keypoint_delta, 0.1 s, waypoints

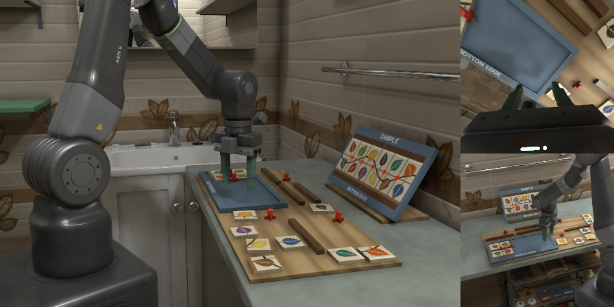R 17 292 996, 0 100 1, 80 0 -60, 60. Base. Camera 1215, 0 22 98, 100 1 0

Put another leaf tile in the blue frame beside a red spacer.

R508509378532501524469501473 B500500500
